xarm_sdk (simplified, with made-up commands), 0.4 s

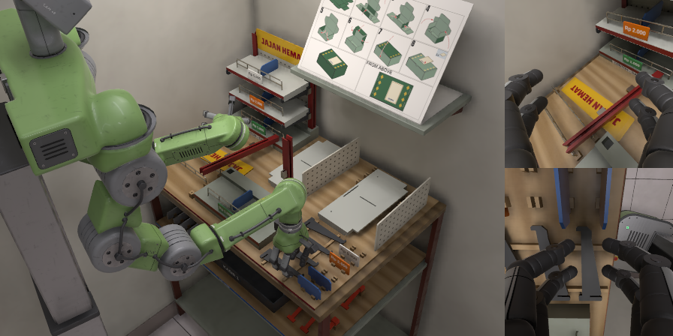R 435 -192 900, 0 0 -100, -97 -25 0, 30, tips 18 -23 147, 18 23 147, -18 24 147, -18 -23 147. L 498 269 1076, 32 83 -47, 84 -47 -26, 106, tips 19 61 147, 18 -60 147, -18 -60 147, -18 60 147. Base. Camera -83 -1019 2062, 35 68 -64, 86 -50 -6
right.set_servo_cartesian([434.8, -192.4, 900.4, 179.9, 0.1, -75.6])
right.set_gripper_position(204)
right.move_thumb(18.0, -23.2, 147.1)
right.move_index(18.4, 23.2, 146.8)
right.move_middle(-18.4, 23.8, 147.1)
right.move_ring(-18.4, -22.9, 146.6)
left.set_servo_cartesian([497.6, 269.1, 1076.1, -150.4, -57.6, 35.1])
left.set_gripper_position(712)
left.move_thumb(18.6, 61.2, 147.0)
left.move_index(18.4, -60.5, 146.6)
left.move_middle(-18.4, -60.3, 146.9)
left.move_ring(-18.4, 60.3, 146.9)
base.move(0.0, 0.0, 0.0)

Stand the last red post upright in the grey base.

right.set_servo_cartesian([435.1, -192.3, 900.3, 179.9, 0.0, -75.6])
right.set_gripper_position(206)
right.move_index(18.4, 23.3, 146.8)
right.move_middle(-18.4, 23.9, 147.0)
right.move_ring(-18.4, -23.1, 146.9)
left.set_servo_cartesian([501.8, 270.7, 1069.6, -157.7, -57.6, 47.4])
left.set_gripper_position(561)
left.move_thumb(18.6, 47.2, 146.9)
left.move_index(18.4, -48.5, 146.5)
left.move_middle(-18.4, -48.4, 146.8)
left.move_ring(-18.4, 49.3, 146.9)
base.move(0.0, 0.1, 0.0)
